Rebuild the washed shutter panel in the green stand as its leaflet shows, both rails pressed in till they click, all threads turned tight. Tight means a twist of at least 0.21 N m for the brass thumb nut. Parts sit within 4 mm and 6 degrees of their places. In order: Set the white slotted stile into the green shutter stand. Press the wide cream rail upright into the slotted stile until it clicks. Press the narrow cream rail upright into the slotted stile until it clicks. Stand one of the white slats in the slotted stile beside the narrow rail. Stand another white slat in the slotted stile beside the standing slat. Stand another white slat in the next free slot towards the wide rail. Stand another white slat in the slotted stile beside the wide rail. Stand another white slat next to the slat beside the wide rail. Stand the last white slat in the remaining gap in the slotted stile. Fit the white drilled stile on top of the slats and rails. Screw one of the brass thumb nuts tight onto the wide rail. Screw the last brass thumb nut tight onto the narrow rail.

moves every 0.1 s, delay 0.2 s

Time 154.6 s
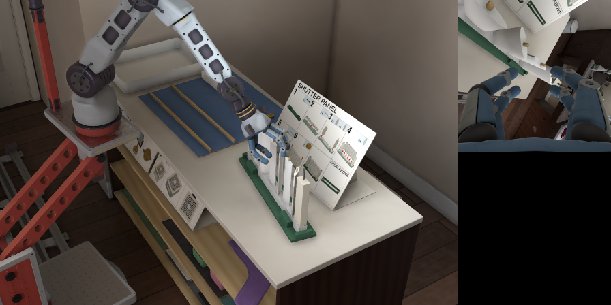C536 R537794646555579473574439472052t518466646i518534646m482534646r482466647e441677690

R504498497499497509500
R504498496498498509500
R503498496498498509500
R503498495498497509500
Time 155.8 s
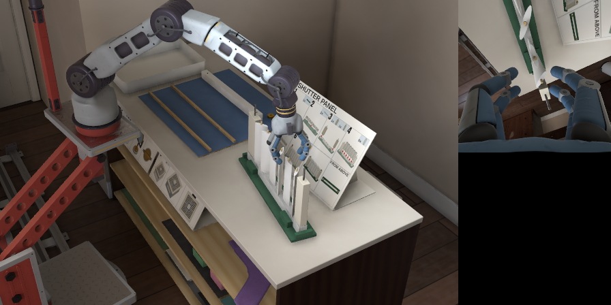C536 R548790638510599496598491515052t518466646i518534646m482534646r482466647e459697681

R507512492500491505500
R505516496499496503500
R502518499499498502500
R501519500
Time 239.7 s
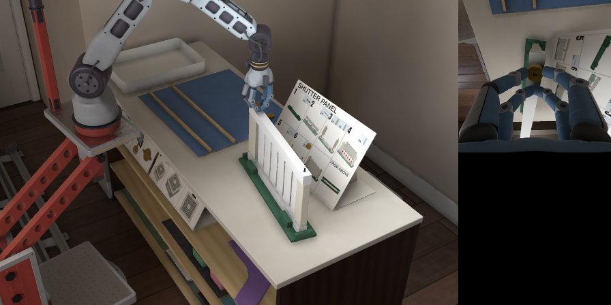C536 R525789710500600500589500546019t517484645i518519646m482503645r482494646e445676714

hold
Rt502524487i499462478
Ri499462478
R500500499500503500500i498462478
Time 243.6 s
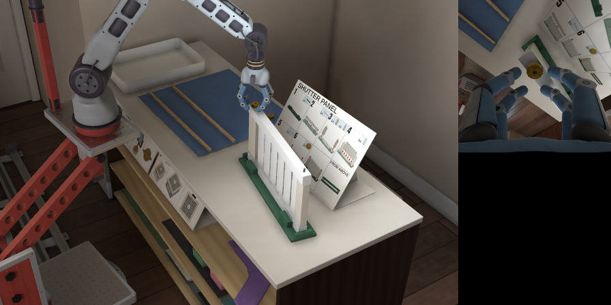C536 R522787709500600500597500476042t518471647i518529646m482520647r482478647e442674714

R477471491t500503500i500497500
R473476490i500497500
R474482491
R481488494i500499500
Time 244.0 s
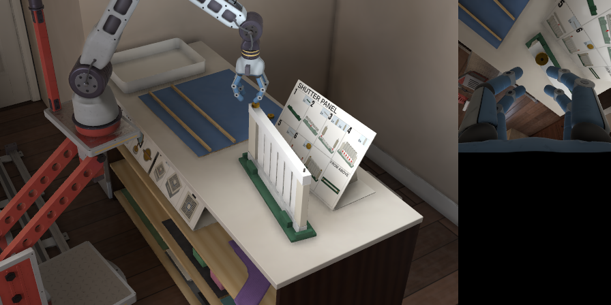C536 R517776707500600500597500476036t518474647i518527647m482525647r482475647e433668713

R489493496
R495497498
hold
hold
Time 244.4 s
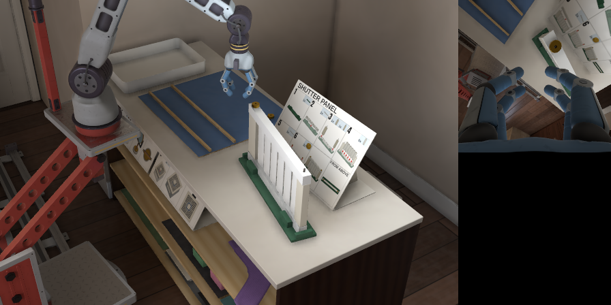C536 R509770704500600500597500476034t518475647i518525647m482525647r482475647e425664713

hold
B500499499
B499494489
B498486471
B497479455
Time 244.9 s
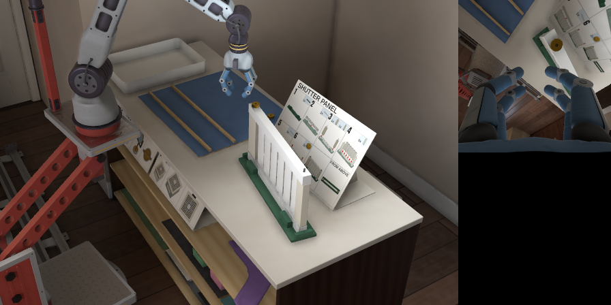C536 R508770704500600500597500476033t518475647i518525647m482525647r482475647e425664713

B497476449
B498479457
B500488474
hold
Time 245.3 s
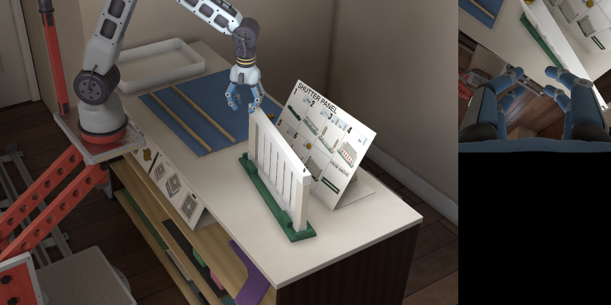C536 R514770676500600500594500465033t518475647i518525647m482525647r482475647e431664697

hold
hold
hold
hold
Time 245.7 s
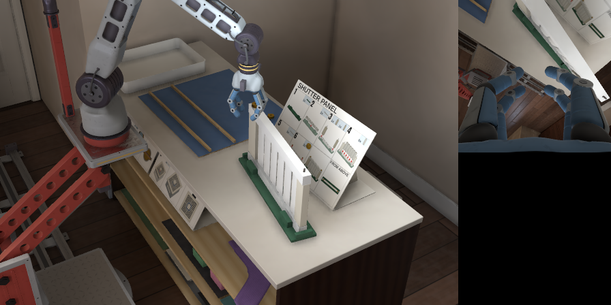C536 R515770670500600500592500462033t518475647i518525647m482525647r482475647e434664691

R500500503500499500500t500501500i500499500m500499500r500501500
R501500507500497500500t500504500i500496500m500496500r500504500
R502500519500493500500t500510497i500487496m500486496r500514496
R503500531500488500500t500501500i500499500m500498500r500501500
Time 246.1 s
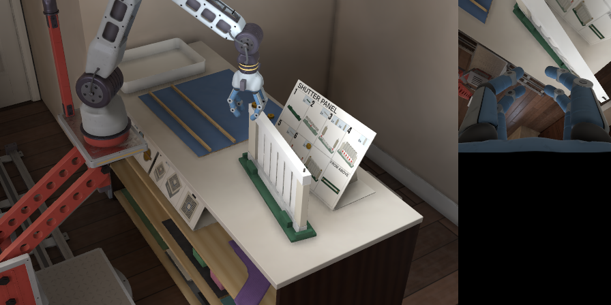C536 R515770671500600500593500463032t518476647i518525647m482524647r482476647e434664691

R504500547500482500500t500503499i500496499m500495499r500504499
R504500558500477500500t500497502i500504502m500505502r500496502
R505500565500474500500t500499501m500503501
R506500567501473500500
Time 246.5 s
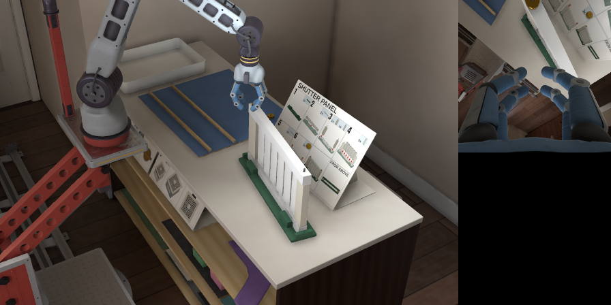C536 R517770685500600500598500481021t518481646i518519645m482517646r482482646e433664695

R506500567501473500500
R506501568501474500500
R506501567501474500500
R507503566501474500500
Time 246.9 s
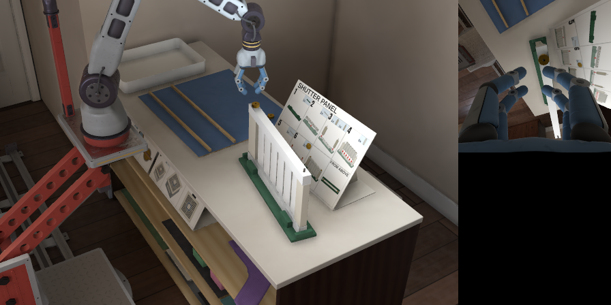C536 R519770712500600499598500518025t518479647i518521647m482520647r482480647e435664704

R508510562500474500500
R511519558500474500500
R515531553501475500500
R517539548501476500500
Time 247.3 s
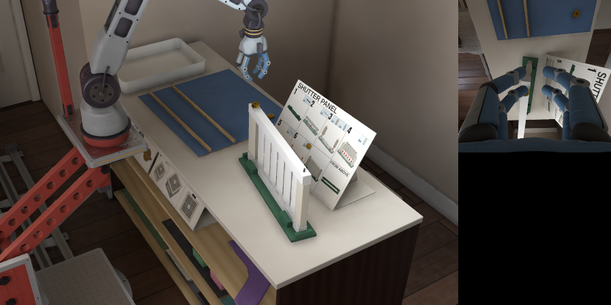C536 R522773738500600499585500552025t518480647i518521647m482520647r482480647e439667713

R519546545501476500500
R519547543501476500500
R519548543501476500500
R519549543500477500500
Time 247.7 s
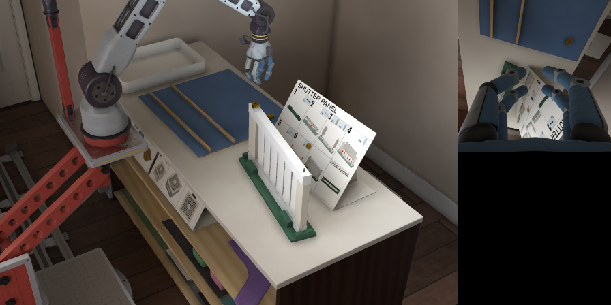C536 R529789757500600500563501578025t518480647i518521647m482520647r482480647e452676725

R519549544500477499500
R519549543501477499500
R518547542501477500500
R518547538501479500500
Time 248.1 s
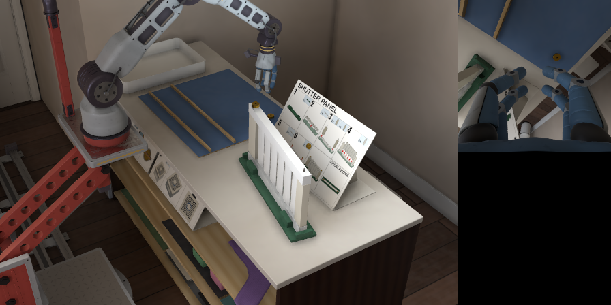C536 R536808775500600499534501594025t518480647i518521647m482520647r482480647e465692737

R514544532501483500500
R510541522501488499500
R506537513500493499500
R503533505500496499500
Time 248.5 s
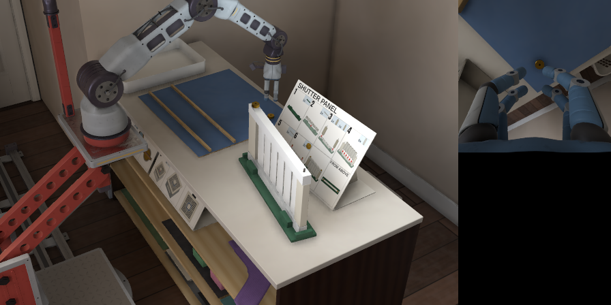C536 R543827789499600500508500600025t518480647i518521647m482520647r482480647e474711748

R501527501
R500520500
R500512500
R500506500
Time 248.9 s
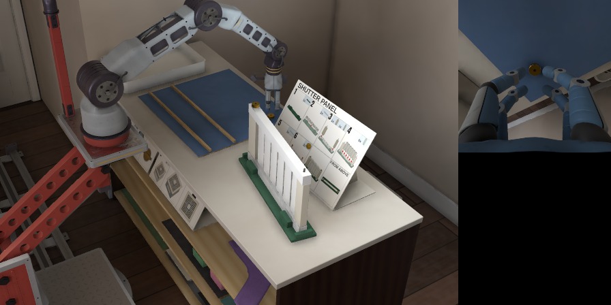C536 R544839791500600500503500600025t518480647i518521647m482520647r482480647e477721752

R500502500
hold
hold
hold
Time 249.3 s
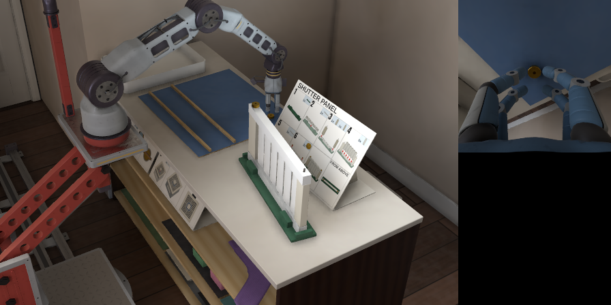C536 R544842791500600500503500600025t518480647i518521647m482520647r482480647e478723752

hold
R500505499
R500511499
R500519499
R501523500
R500521500
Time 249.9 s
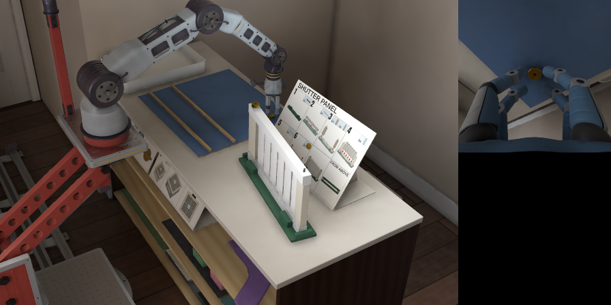C536 R544844791500600500503500600025t518480647i518521647m482520647r482480647e479724752

R500513500
R500505500
Rm500501500
hold
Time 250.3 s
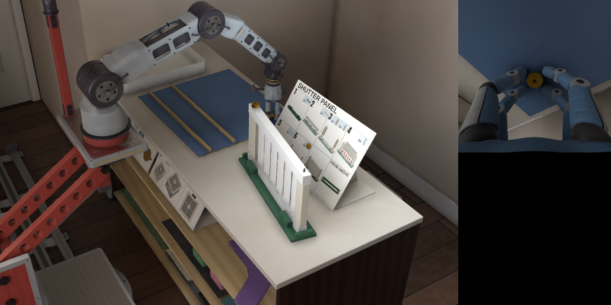C536 R544850791500600500503500600025t518480647i518521646m482520646r482479646e480729753

Rt500499500m500502500
hold
Rt500504500i500497500m500497500r500503500
Rt500505500i500496500r500505500
Rt500505500
Rt500505500i500496500m500496500r500505500
Rt500505500i500496500m500496500r500505500
Rt500506499i500496500m500496500r500505500
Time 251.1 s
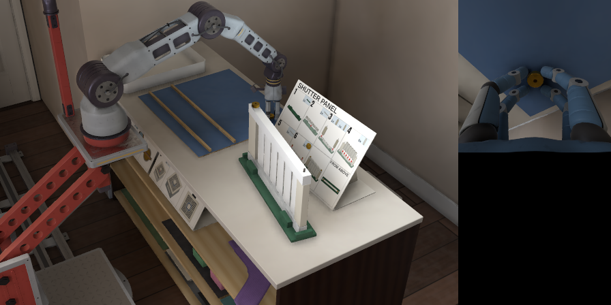C536 R544850791500600500503500600019t518482647i518518646m482518646r482483646e480729753

Ri500496500m500496500r500505500
Rt500506499i500496500m500496500r500505500
Ri500496500
Rt500504500i500496500m500496500r500504500
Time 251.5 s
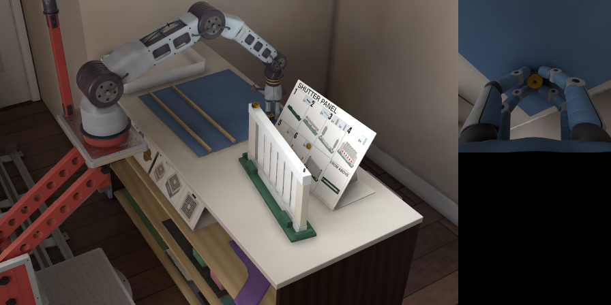C536 R544850791500600499503501600010t518487646i518514646m482513646r482488646e480729753

Rt500504500i500496500m500496500r500504500
Rt500499500i500501500m500496500r500504500
Rt500498500m500501500r500505500
Rt500502499i500496499m500498499r500503499
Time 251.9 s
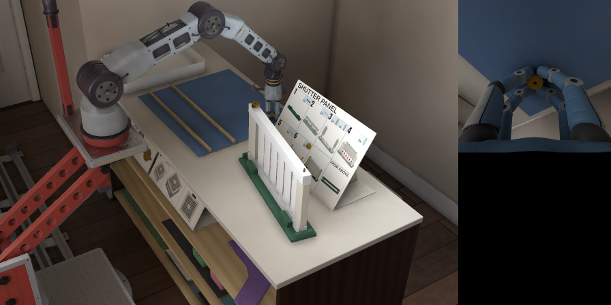C536 R544850791500600500503500600004t518491646i518512646m482510646r482491647e480729753

Rt500507498i500491497m500492497r500507497
Rt500510496i500486494m500487494r500511494
R499503500i500488495r500511495
R499501500
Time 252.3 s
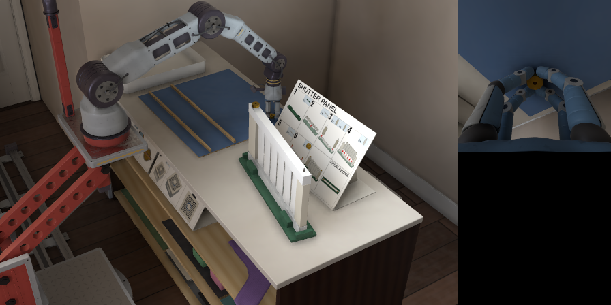C536 R544851791500600500503500600000t518493645i518509645m482507645r482494645e480729753

R499496500m500490496
R499488500
R499477497500499500500
R497469493500498500500
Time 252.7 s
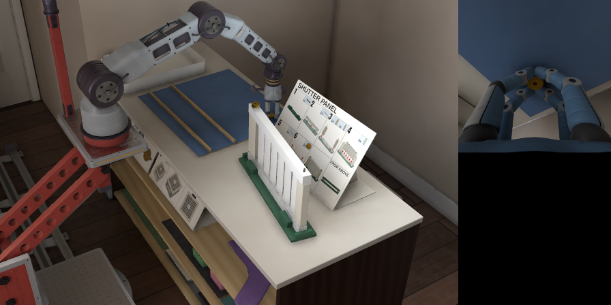C536 R544850791500600500503500600000t519494645i518507644m482507645r482495645e480729753

R493462485500495500500
R489458478500492501500
R486455472500490501500
R485455469500489500500
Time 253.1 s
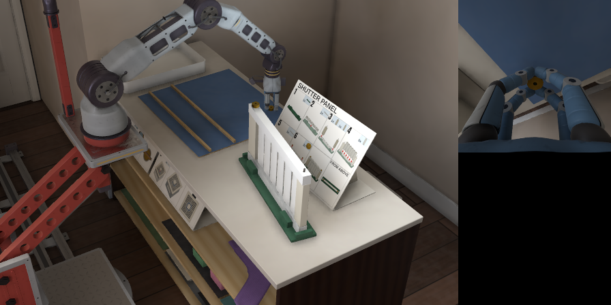C536 R542837787501600500498500600000t519494645i518507644m482507645r482495645e477719750

R484454467500489500500
R484455466500488501500
R484455466500488501500
R483456465499488500500
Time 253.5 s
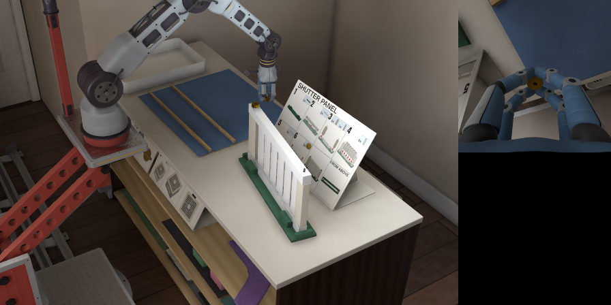C536 R536819775501600500483500599000t519494645i518507644m482507645r482495645e470700741

R482457464499488500500
R482458463500487501500
R482459463500487501500
R482460463500487501500
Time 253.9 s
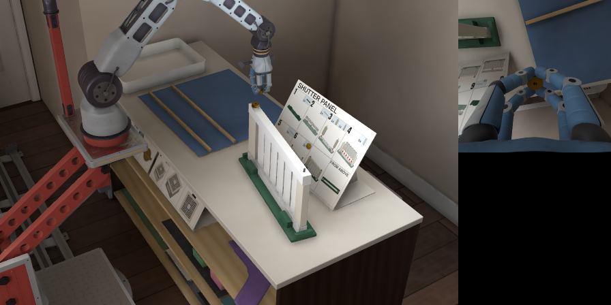C536 R529801760501600500466500594000t519494645i518507644m482507645r482495645e460684731

R484463461499487500500
R489466459499488500500
R496474456500490500500
R504483452500492501500
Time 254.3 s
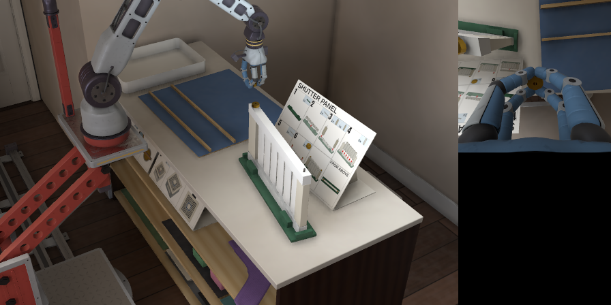C536 R522786745501600500450500586000t519494645i518507644m482507645r482495645e448673720

R512492449500494501500
R518497447499495500500
R520499446499496500500
R520500445499497500500
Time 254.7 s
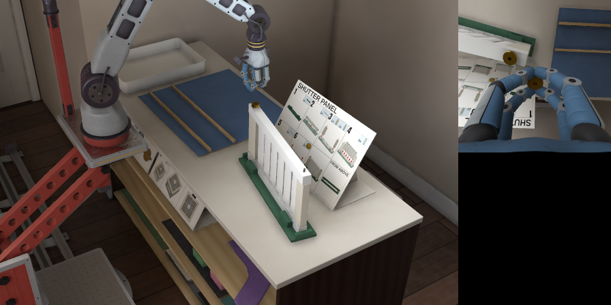C536 R524779725500600501441499581000t519494645i518507644m482507645r482495645e444669711

R521500445500497500500
R521501445500496500500
R521500446500496500500
R521500446499496500500
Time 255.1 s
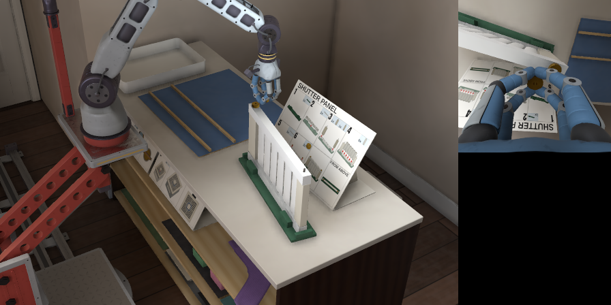C536 R533779703500600500437500577000t519494645i518507644m482507645r482495645e449671703

R521500445499497500500
R521501445500497500500
R521501445500496499500
R521500446500496499500
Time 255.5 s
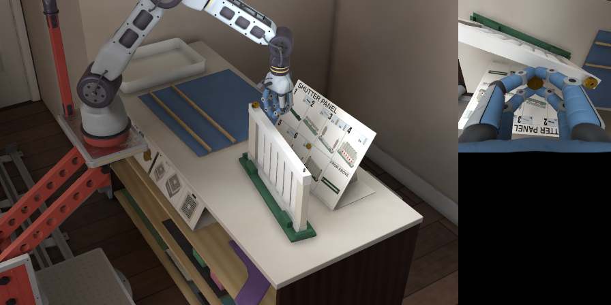C536 R541780681499600500433500574000t519494645i518507644m482507645r482495645e455676694

R521500446499496500500
R521500445499496500500
R521500445499496500500
R520500445500497499500
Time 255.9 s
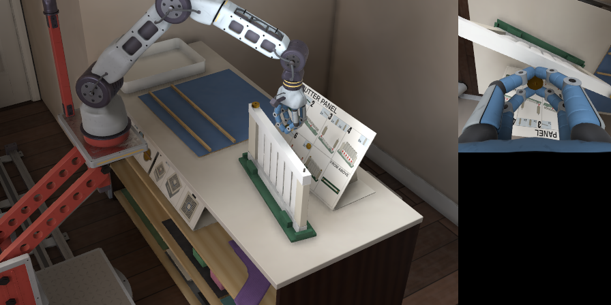C536 R549780659500600500429500570000t519494645i518507644m482507645r482495645e463683683

R520502447500497499500
R519502450500497500500
R516503459500497500500
R512505471
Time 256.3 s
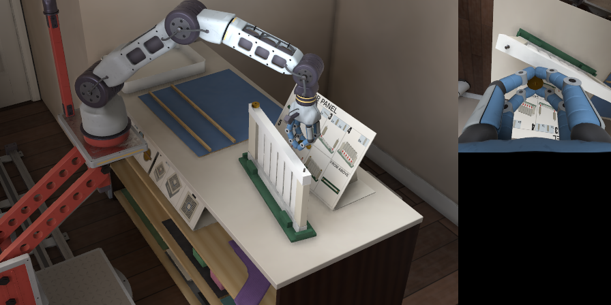C536 R557780637500600500425500567000t519494645i518507644m482507645r482495645e470694672

R507504483499499499500
R504504492499499500500
hold
hold
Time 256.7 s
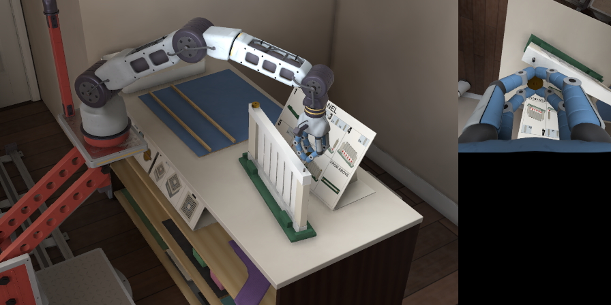C536 R562782626500600500424500565000t519494645i518507644m482507645r482495645e476705665

hold
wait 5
R500500501
hold
hold
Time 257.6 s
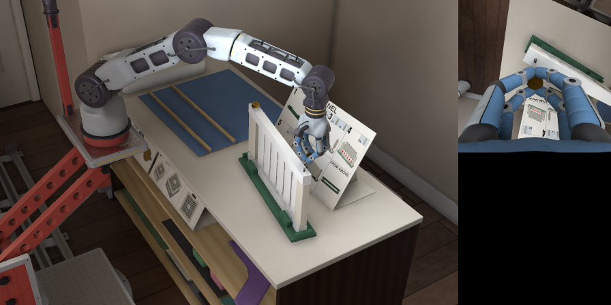C536 R562782626500600500424500564000t519494645i518507644m482507645r482495645e476706664

hold
R497502497
R493505493
R489507489
R488509488
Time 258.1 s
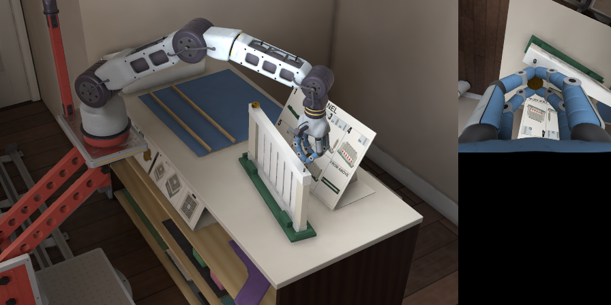C536 R561782626500600500424500564000t519494645i518507644m482507645r482495645e476706664

R492507491
R496506496
hold
hold
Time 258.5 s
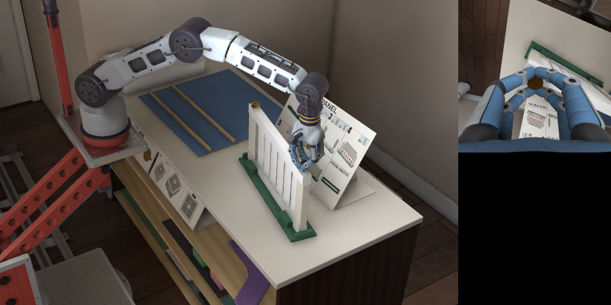C536 R557785622500600500424500565000t519494645i518507644m482507645r482495645e474704662

hold
R500501500
R500503500
R500505500
R500505500
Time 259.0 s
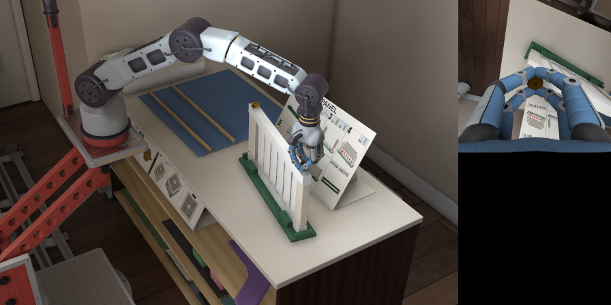C536 R557786622500600500424500564000t519494645i518507644m482507645r482495645e474704662

R500505500
R500506500
R500505500t500497503i500504503m500500501r500500501
Rt500499503i500502503m500498501r500501501
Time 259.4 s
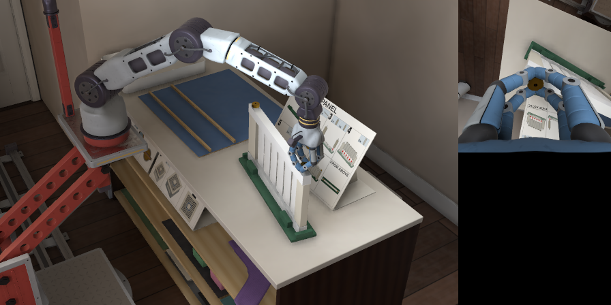C536 R557787622500600500424500564000t519497644i518505643m482507645r482495645e474704662

Ri500501503m500497501
Ri500497501
Rt499503499i500497499m500496498r500505498
R500499500t499507496i500492496m500490495r500511495
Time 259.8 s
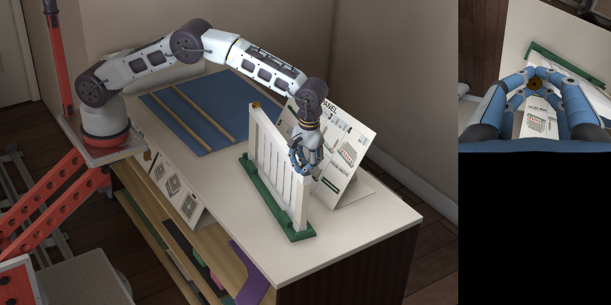C536 R557789621500600500424500565000t519494647i518507647m482507647r482493647e474705662

R500497500t499511495i500487494m500486493r500516493
R501493501i500487494m500486493r500516493
R502488502
R505485504
R509485508t499506497i500490496m500490496r500509496
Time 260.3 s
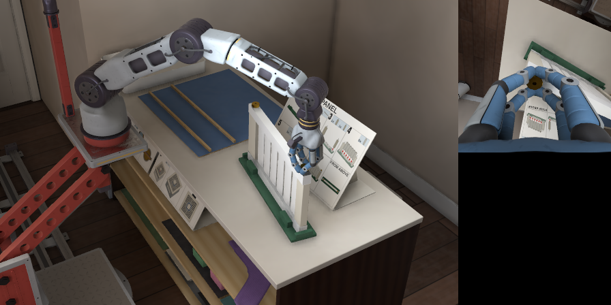C536 R557788622500600500424500564000t519495647i518507647m482503645r482497646e474705662

R511490512t499504498i500494497m500494498r500506497
R509494511
R505496505t499504498m500495498
R502499502i500493497m500494497r500507497
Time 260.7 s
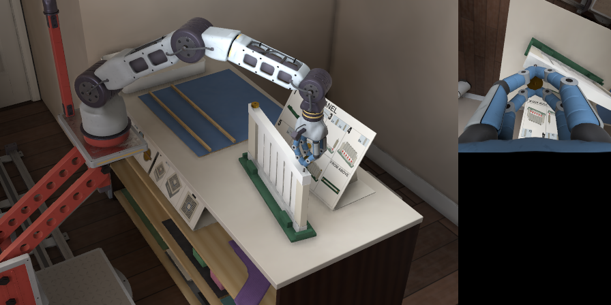C536 R560783625500600500423500564000t519497646i518505646m482503646r482497646e475705664

Rt499506497i500492496m500492496r500508496
Ri500490496m500491496r500509496
Rt499507496i500490495r500510495
Rm500490496
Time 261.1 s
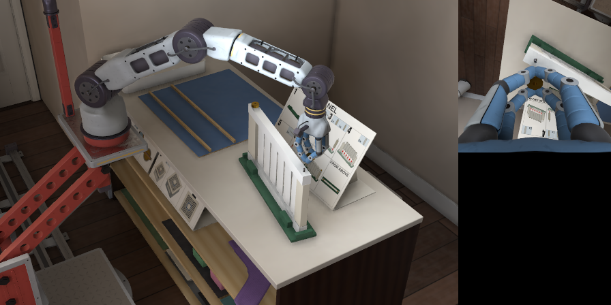C536 R562782626500600500424500565000t519497646i518506646m482503646r482497646e476706665

Rt499507497
Rt499507497i500489495m500489495r500512494
hold
Rt499506498i500491497m500492496r500509496
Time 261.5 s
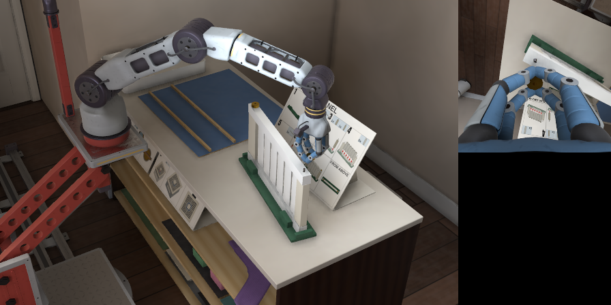C536 R562782626500600500424500564000t519497646i518505646m482503646r482497646e476706665

hold
Rt499504498i500493497m500494497r500507497
Rt499502498i500496498m500497498r500504498
R497502497
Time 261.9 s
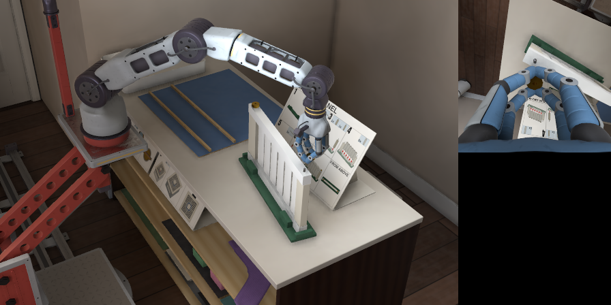C536 R562782626500600500424500564000t519497647i518505646m482503646r482497646e476706665

R493504493t499505497i500492496m500493497r500508496
R489507489t499508496i500488494m500488495r500512494
R489509488t499509496i500487494m500488494r500513494
R492508491
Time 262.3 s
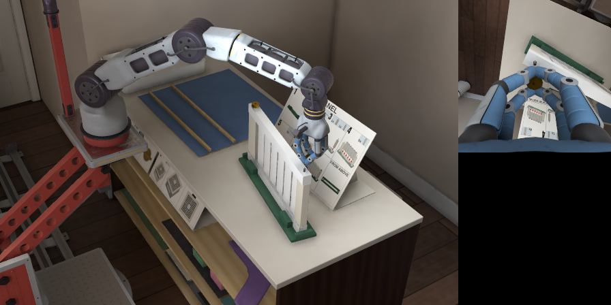C536 R561783625500600500424500564000t519496646i518505646m482503646r482497646e475705664

R496506496t499507497i500489496m500490495r500511495
Rt499506497i500491496m500491496r500510495
Rt499505498i500492497m500493497r500509496
hold
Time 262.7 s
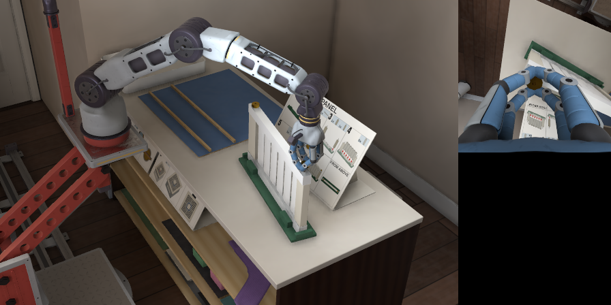C536 R557786622500600500424500564000t519497646i518505646m482502646r482497646e474704662

hold
R500501500t499504498i500494497m500494497r500506497
R500503500
R500504500
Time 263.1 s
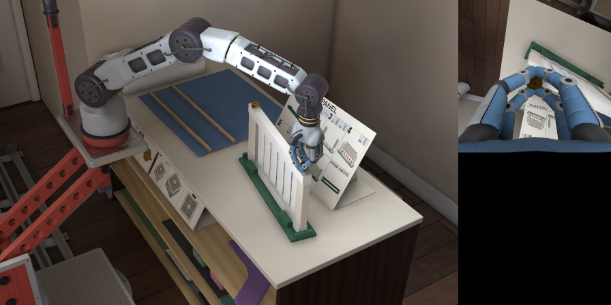C536 R557786621500600500424500564000t519497646i518505646m482503646r482497646e474704662

R500504500t499505498i500493497r500507497
R500504500t499504498i500495497m500496498r500505497
R500505500i500495498r500505498
hold
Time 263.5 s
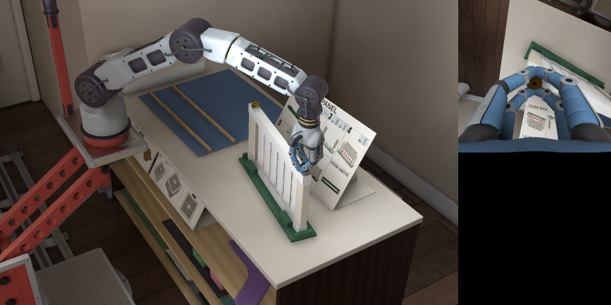C536 R557787621500600500424500564000t519497646i518505646m482503646r482497646e474705662

Ri500493497m500494497r500506497
hold
hold
R500501500500503500500
R500501500500507500500
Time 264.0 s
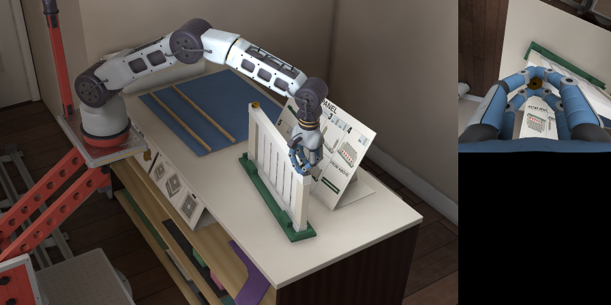C536 R557789621500600500424500564000t519497646i518505646m482503646r482497646e474705662

R500502500500515500500
R501502500500525500500t499505497i500493497r500507497
R500502500500536500500
R500502501500546500500t499507497i500490496m500491496r500510496
